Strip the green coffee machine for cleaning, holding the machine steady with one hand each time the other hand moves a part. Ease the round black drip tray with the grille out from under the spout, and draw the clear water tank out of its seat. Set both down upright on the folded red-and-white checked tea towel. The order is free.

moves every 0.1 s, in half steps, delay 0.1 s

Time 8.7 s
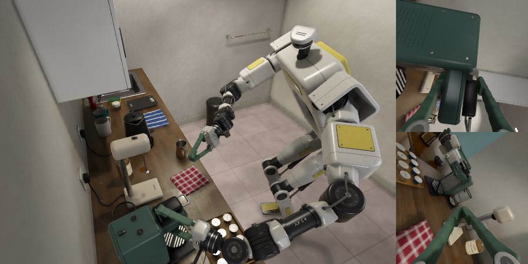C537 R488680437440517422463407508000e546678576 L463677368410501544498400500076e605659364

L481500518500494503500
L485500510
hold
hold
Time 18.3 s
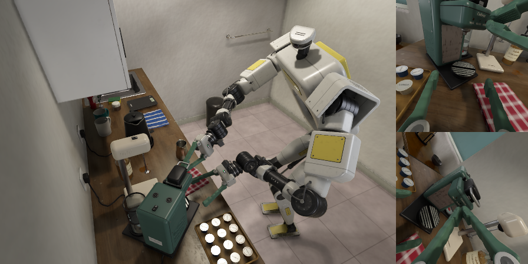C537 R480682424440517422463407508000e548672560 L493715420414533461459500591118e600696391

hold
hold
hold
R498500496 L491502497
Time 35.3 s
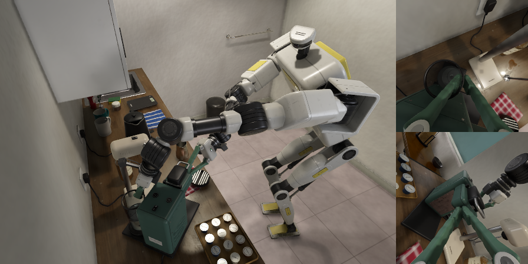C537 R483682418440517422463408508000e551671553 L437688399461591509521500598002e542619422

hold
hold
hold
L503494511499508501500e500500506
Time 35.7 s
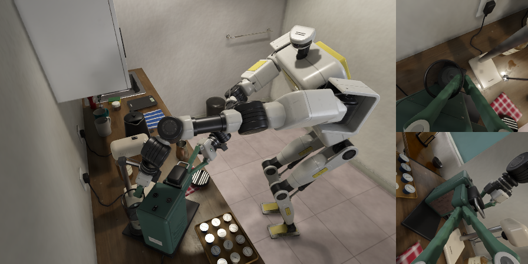C537 R483682418440517422463408508000e551671553 L437688399460591509521500598002e542619422

L508492524499518501500e501490499
L514490538499524499500e507472487
L520486549499524499500e515460476
R499500499 L526482557499516499500
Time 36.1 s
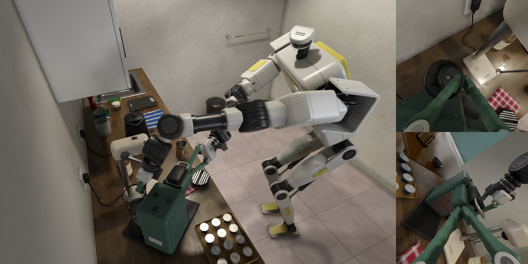C537 R483682418440517422463408508000e551671553 L440687407462592514536500593002e543614420

L530476556
R500500500 L531474554500498500500
L530476553500494500500
L530478556500492500500
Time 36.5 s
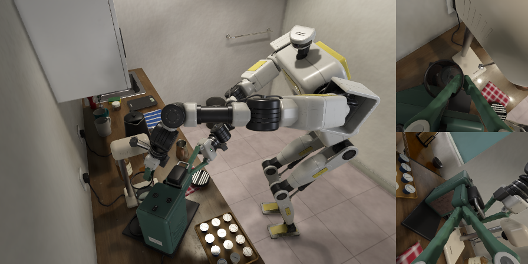C537 R483682418440517422463407508000e551671554 L446682419463592513536501593002e550606409

L530480556500488500500
L531486554500484500500
R499500499 L530490556500482500500
L531496554500478500500
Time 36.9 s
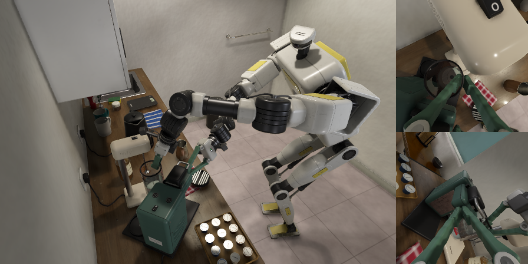C537 R483682418440517422463408508000e551671553 L453680431462592509524501597002e553603404

L530500556500476500500
L528504554500474500500
L528506554500472500500
L530510556499470499500
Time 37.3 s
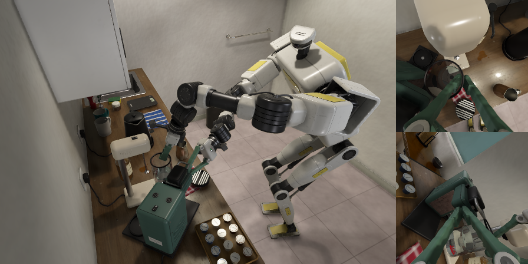C537 R483682418440517422463408508000e551671553 L459681444460592501504501600002e552603406

R500500500 L528512554499468499500
L528514554500468500500e483490542
R500500497 L528516552500470500500e486478547
L525520546499474499500e486480550
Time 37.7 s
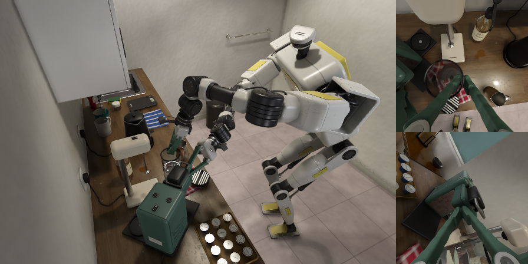C537 R483682418440517422463408508000e551671553 L466685456462592492480500598002e548601415

R500500500 L522524538499478499500e486484550
L513528521499486499500e491496530
R500500497 L504530507e492510514
L501526501e493516504
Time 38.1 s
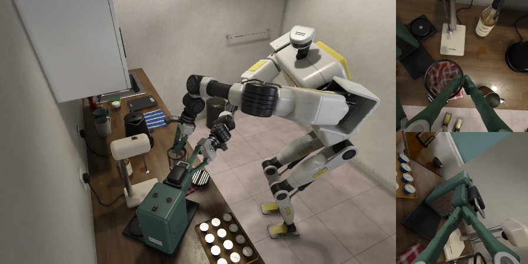C537 R483682418440517422463408508000e551671553 L468691461463592488469501595002e546601421

L503522500e496512502
L503518500e496508504
R501498499 L501514499e497506503
Le499504501
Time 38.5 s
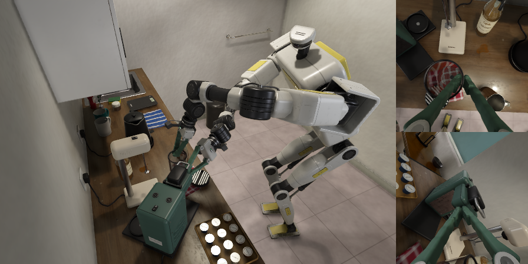C537 R483682418440517422463408508000e551671553 L469696461463592487470501595002e545603422

L501504499500498500500
hold
R499500499
hold
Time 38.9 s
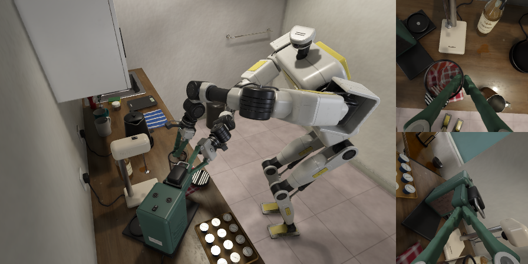C537 R483682418440517422463408508000e551671553 L469696461463592487469501595002e545603422

L500496500499500499500
L500496500
hold
hold
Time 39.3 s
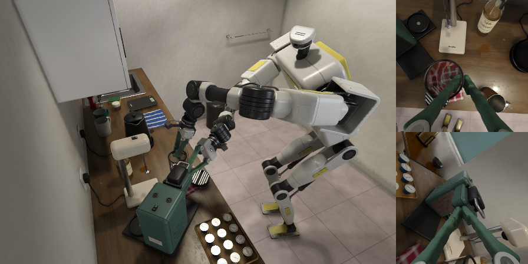C537 R483682418440517422463408508000e551671553 L469696461464592487469501595002e545603422

hold
hold
hold
hold
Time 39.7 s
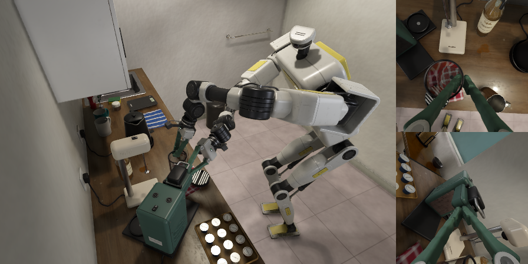C537 R483682418440517422463407508000e551671553 L469696461464592487469501595002e545603422

hold
L500500500500500500536
hold
hold
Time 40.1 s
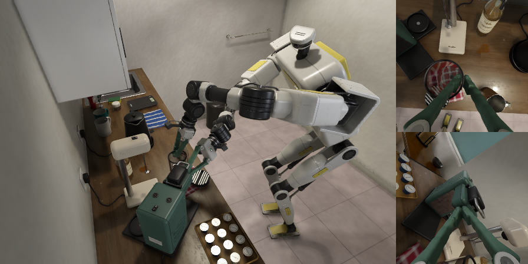C537 R483682418440517422463407508000e551671553 L469696461463592487469501595014e545603422

hold
hold
hold
R500500497
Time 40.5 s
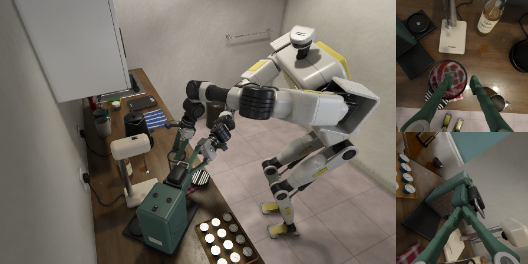C537 R483682418440517422463407508000e551671553 L469696461464592487469501595042e545603422

hold
hold
hold
R504500507 L501492499
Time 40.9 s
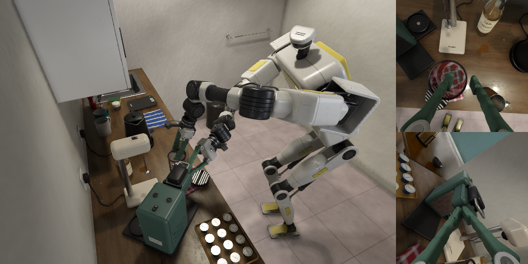C537 R483682418440517422463407508000e551671553 L469696461464592487469501595042e545603422

R513500518 L504480498501500501500
R521502533 L507460501
R531500543 L510444501e516456498
R537500557 L511436494499494501500e519442507
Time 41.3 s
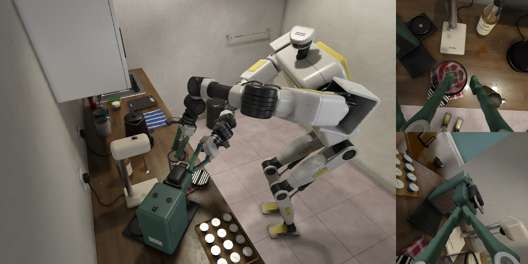C537 R488682424440518422463408508000e549676562 L470688461463592487469500595042e547598421

R542500567 L515432484497486503540e521438509
R545500572 L522430465495474506540e526430516
R548502578 L528428447489462509540e530428520
R546500579 L531432435488452513540e529432530
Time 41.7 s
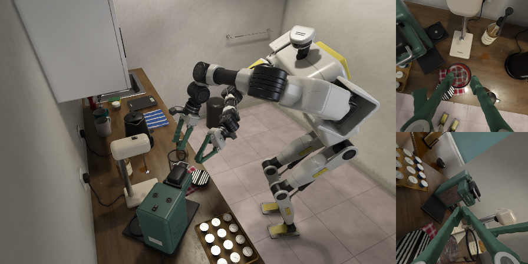C537 R498682440440518422463408508000e548682579 L475673454462589476451502587056e553583423

R543500577 L530440427486446515540e524444533
R537500565 L527456419485446513540e518456536
R531500551 L523472417486448512540e509472534
R522502538 L519488422489454512500e504484531
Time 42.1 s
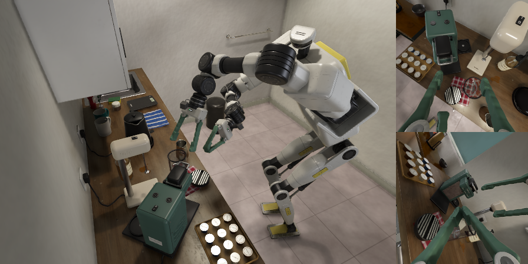C537 R506682455440517422463408508000e549686594 L481662436467582453421503561112e557573430

R513502524 L515496432490462510500e501492525
R506500511 L511500450490472507500
L506500467493482504500
L502502483497490503500
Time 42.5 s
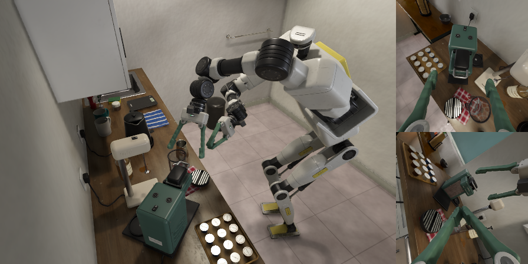C537 R508682458440517422463408508000e549687597 L483662425474577442409500542124e557573433

hold
R500500500 L501500501
L501500501
L500502500
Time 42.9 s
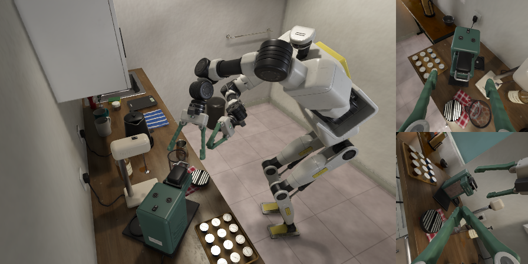C537 R508682458440517422463407508000e549687597 L484662424474577441408500540124e557573433

L496510493
L492520485
L489534473
L485542466
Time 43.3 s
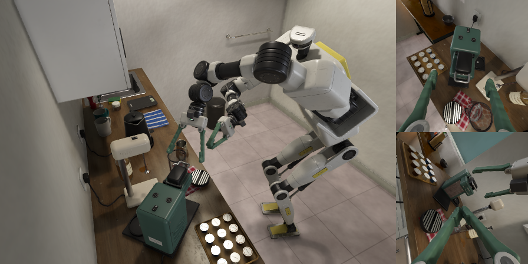C537 R508682458440517422463408508000e549687597 L482666421474577441408500540124e555576431

L485544466
L486540471
L489534473
L489532476
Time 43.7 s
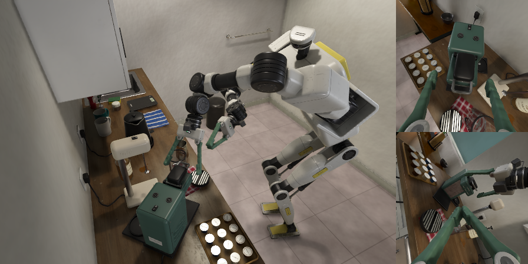C537 R508682458440517422463408508000e549687597 L479675414474577441408500540124e553582428

L489530476
L489530476e494514495
L491526480
L495520485
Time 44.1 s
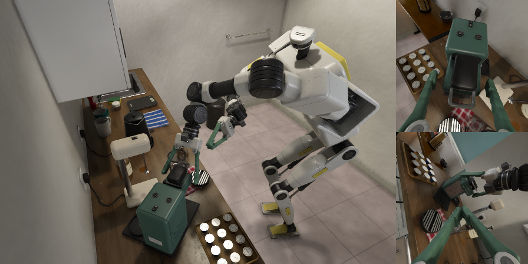C537 R508682458440517422463408508000e549687597 L477682409474577441408500540124e551585426

L497512492
hold
hold
L500498500500500500460
L500498500500500500460
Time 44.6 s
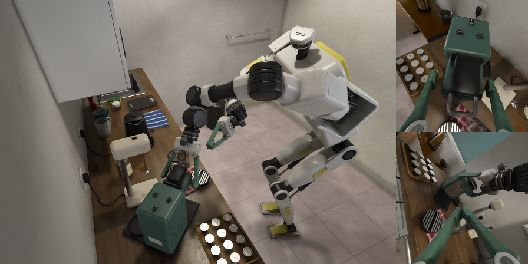C537 R508682458440517422463407508000e549687597 L476683408474577441409500540124e551586425

L500500500500500500460
L500500500500500500460
L500500500500500500460
L504500498499500499460
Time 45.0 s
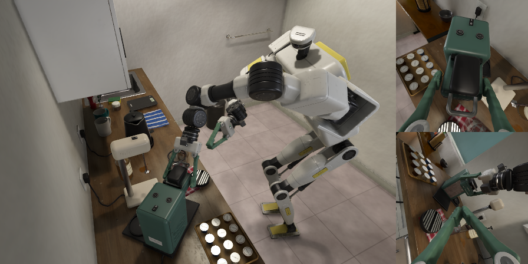C537 R508682458440517422463408508000e549687597 L476683408474577441409500540097e551586425

L504500498500500500490
L504500498500500500490
L503500497500500500490
hold
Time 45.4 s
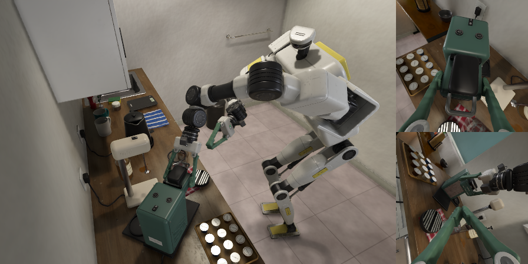C537 R508682458440517422463408508000e549687597 L476683408474577441409500541096e551586425

hold
hold
hold
hold
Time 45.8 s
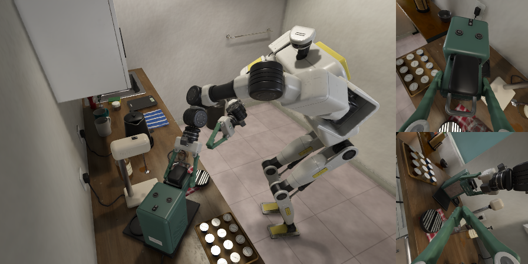C537 R508682458440517422463408508000e549687597 L476683408473576441409500542096e551586425

hold
hold
hold
hold
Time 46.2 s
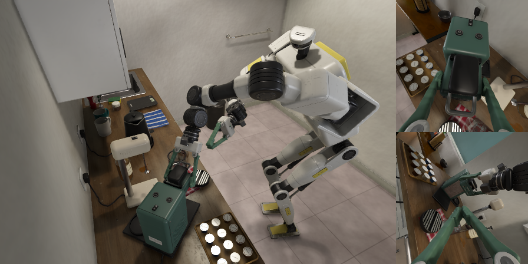C537 R508682458440517422463408508000e549687597 L476683409473576441409500542096e551586425

L493502490501498499500
L484504482501500499500e495516487
L471506473501504499500e494526478
L462512464500506500500e494526480
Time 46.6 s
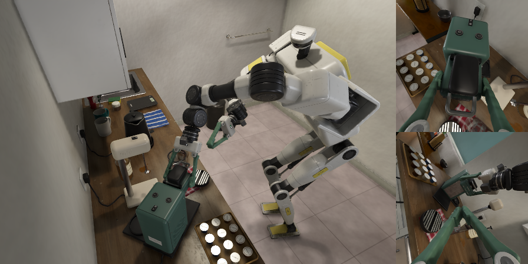C537 R509681459440517422463407508000e549687597 L475682407473577443409500542096e551588422

L456516462497508500500e495526482
L459514462497510500500e499528472
L461512460500514500500e502524466
L462510459501516499500e507518463
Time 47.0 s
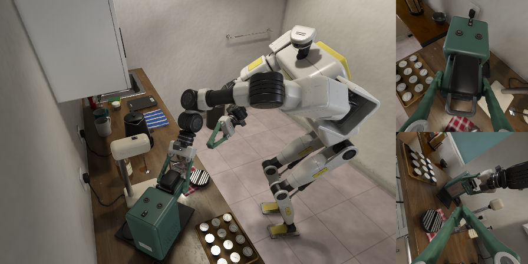C537 R509682459440517422463407508000e549687597 L469683401469576443412500547095e550593418

L463510457500520500500e511520453
L465514459497522500500e517522447
L465518459496524502500e516522451
L469516466497520500500e514516461
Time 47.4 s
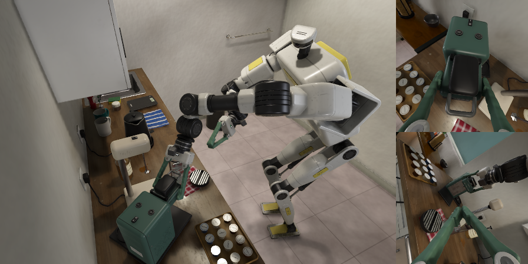C537 R509682459440517422463407508000e549687597 L465682394464577447417499556096e553596408

L477514478497514500500
hold
hold
hold
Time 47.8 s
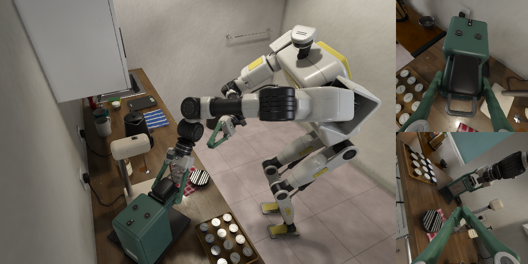C537 R509682459440517422463407508000e549687597 L465682392462577449419500559096e555596406

L478516482497512500500
L478514471499520499500e516512466
L480514460499526499500e532522440
L483516451497532500500e546528422
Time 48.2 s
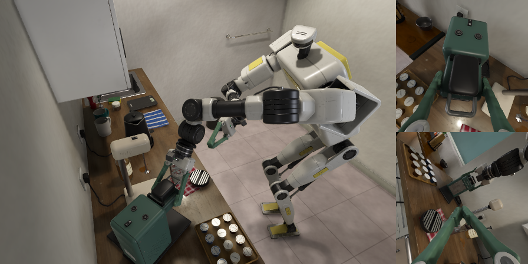C537 R509681459440517422463407508000e549687597 L465682388458578452424499565096e559598398

L491516448497534500500e556528418
L497512451497532500500e554528428
L501512455496530499500e553532435
L507510455496526499500
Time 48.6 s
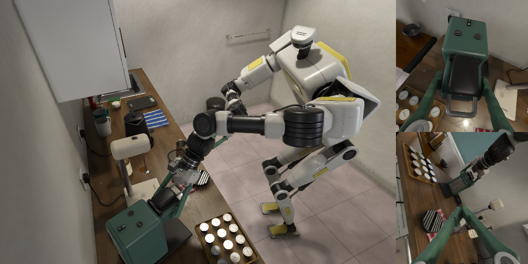C537 R509682458440517422463407508000e549687597 L466682380449577461438498578096e570602383

L494504500500500500500
hold
L494502495
hold
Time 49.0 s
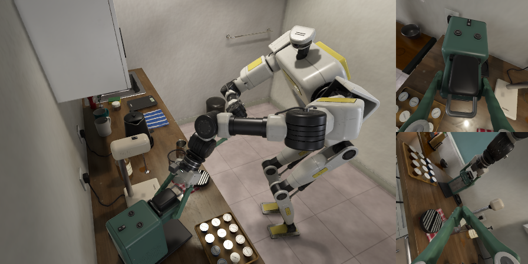C537 R508682458440517422463407508000e549687597 L467683380449577461437498578096e570602383

hold
L491498492503500497500
L491496489
L491496486504502496500
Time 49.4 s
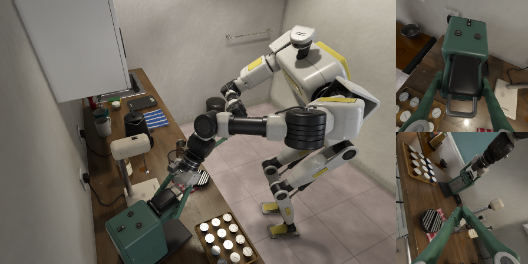C537 R508682458440517422463407508000e549687597 L466682380450578462438498578096e570602384

L494494483504504496500e505510491
L501498476504510498500e519520474
R500502497 L509502470501514501500
L510504463501516501500
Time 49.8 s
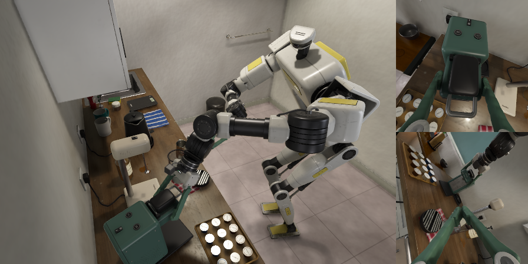C537 R508682459440517422463408508000e549687597 L467681377450580466443499582096e573604380

L509502459500516503500
L506506459499514504500
L503508456499512504500
L501510455500510506500
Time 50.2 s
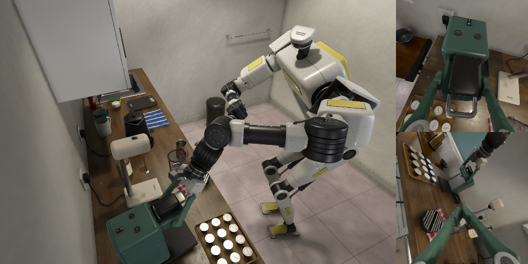C537 R509682459440517422463407508000e549687597 L471679372447581475455498589096e581605373

L501512452499510507500
L497514453496510507500e530530474
L493516455496506507500e526532478
L492518462495502509500
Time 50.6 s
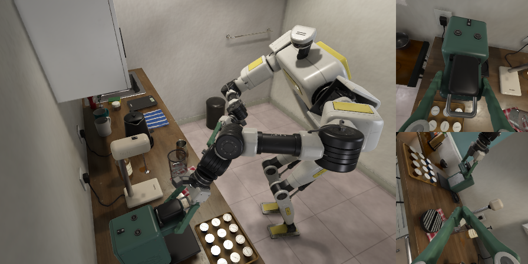C537 R509682459440517422463407508000e549687597 L474679367445581482465497594096e588609368

L492522471493498510500
L489526476
L488526478493494510500
L488526478493494510500
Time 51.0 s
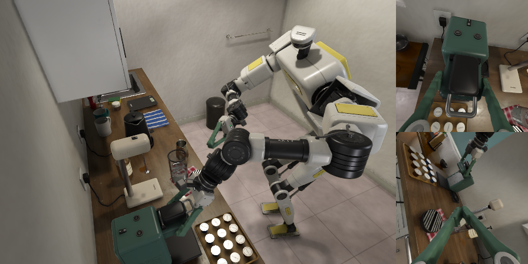C537 R509681459440517422463407508000e549687597 L476680366442579483468497595096e592611365

L488526478493492510500
hold
hold
hold
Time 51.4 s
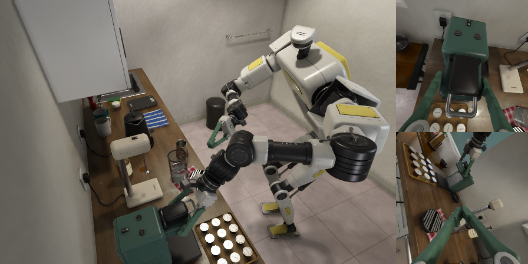C537 R509681459440517422463407508000e549687597 L477681367440578482467497595096e594612364

hold
L485520478495494506500
L490520482
L493518487497496506500
L495514490
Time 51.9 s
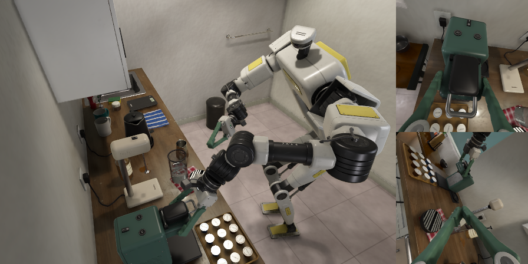C537 R509682459440517422463407508000e549687597 L477682367439577481468498595096e595613364

L496512493499498504500
L496508496
L496506496
hold
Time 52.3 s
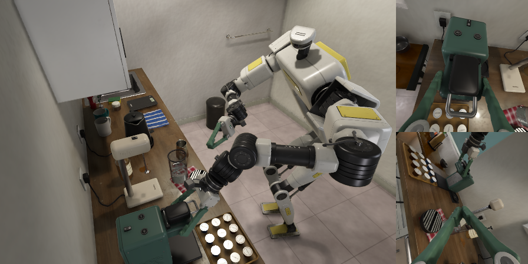C537 R509682458440517422463407508000e549687597 L478683367438576480468498595096e597614363

hold
hold
L499502499500500500500
hold
hold
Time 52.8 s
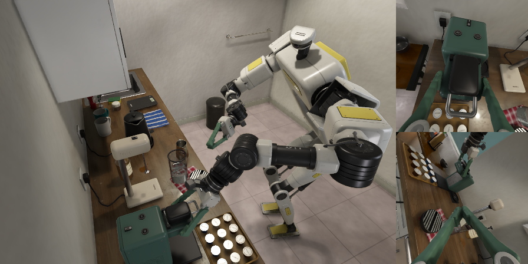C537 R508682458440517422463408508000e549687597 L479683367437575480468498595096e598614362

hold
L500500500
hold
hold
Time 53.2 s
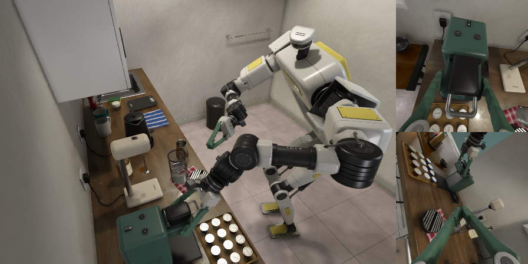C537 R508682458440517422463408508000e549687597 L479683367437575480468498595096e598614362

hold
L500500500500500500500
hold
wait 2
L499500501500500500528
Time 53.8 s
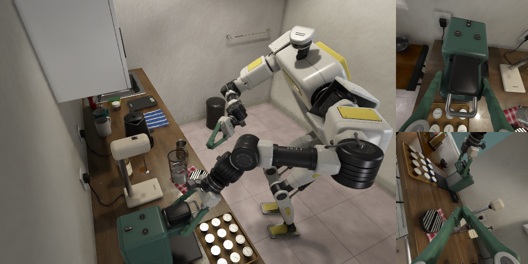C537 R508682458440517422463407508000e549687597 L479683367437575480469498595096e598615362

hold
hold
hold
hold
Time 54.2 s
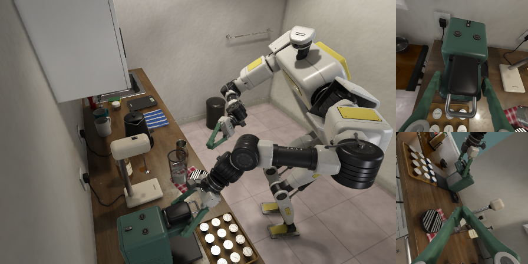C537 R508682458440517422463408508000e549687597 L479683368436575480469498595117e598615362

hold
R500500500500500500540 L501500499
R500500500500500500540 L501494499501498499500
R500500500500500500540 L506486500
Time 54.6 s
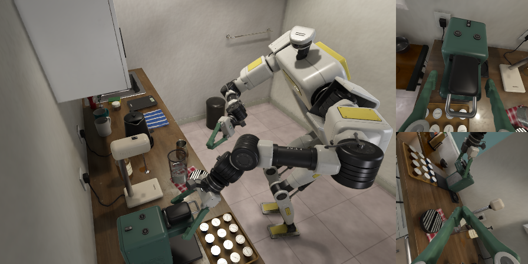C537 R508682458440517422463408508001e549687597 L479683367437575480468498595124e598614362

R500500500500500500540 L514476505501500499500
R500500500500500500540 L529466508
R500500500500500500540 L536456512
R500500500500500500540 L540454513
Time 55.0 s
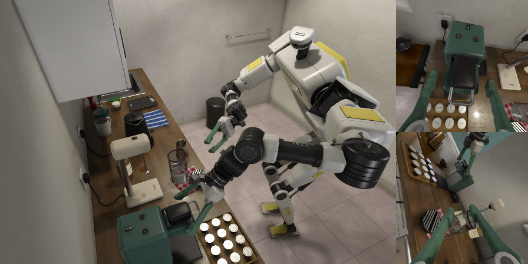C537 R508682458440517422463408508054e549687597 L484675369437575481468498595124e603613361

R500500500500500500540 L544456514e525504491
R500500500500500500540 L551458515e528504491
R500500500500500500540 L560464518
R500500500500500500527 L566466521
